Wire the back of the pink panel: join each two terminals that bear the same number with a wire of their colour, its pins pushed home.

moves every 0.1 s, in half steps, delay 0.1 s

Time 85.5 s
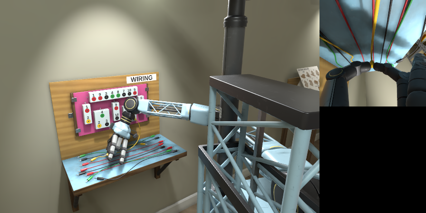C517 R435642499456582463544484412004t500483659i530615665m500511661r470611668e573589479

R493500490500498500500t500510494i500499501m500484490r500497502 B500500489
R492500488 B500500485
R486500483500496500500t500511493i500502498m500483489r500496502 B500500483
R477502475500494500500i500501499 B500500480
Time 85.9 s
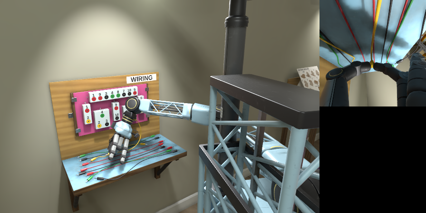C517 R437642501455582464543484411004t500483659i530612668m500511661r470607670e575589479

R470500470500494500500t500509495i500498501m500485491r500495503 B500500478
R469500469500494500500t500508495i500499500m500487492r500493504 B500500477
R464500464500494500500r500493504e451508493 B500500478
R461502462500492500500i500502498e447506492 B500500479
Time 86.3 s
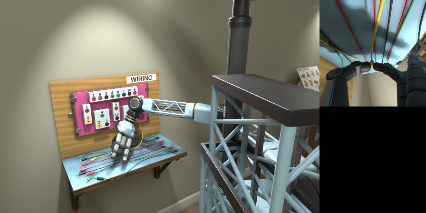C517 R440641504455582465541484410004t500483659i530606672m500511661r470602673e577588478

R461502460501492502500e450502493 B500500480
R463500463501492502500e449504493 B500500483
R467498465500494500500e454502493 B500500487
R469502469500494500500 B500500491
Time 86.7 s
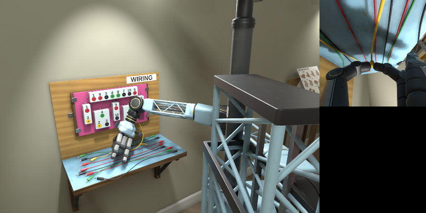C517 R440641504455582465541485410004t500483659i530602674m500511661r470598675e577589477

R473502473500494500500r500498500 B500500495
R479500478
R484500483500496500500r500498501
R490500487
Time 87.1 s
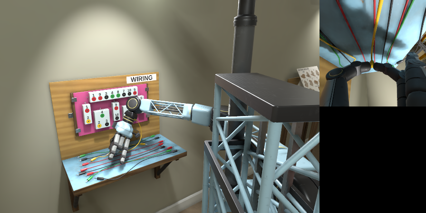C517 R437642501456582464543484411004t500483659i530602674m500511661r470595676e574589476

R492500491
hold
R501500499
hold
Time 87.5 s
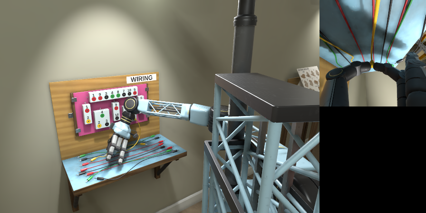C517 R435642499456582464544484412004t500483659i530602674m500511661r470595677e572588476

hold
hold
hold
Re480482497
Re483460494
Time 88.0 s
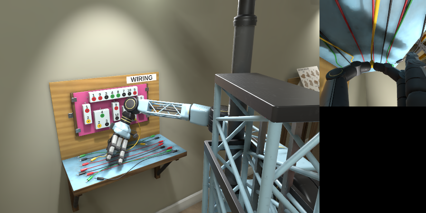C517 R435642499456582464544484412004t500483659i530602674m500511661r470595677e572588476

Re480456494
Re479456492
R501500499t500509495m500486491e478456491
Re475460491
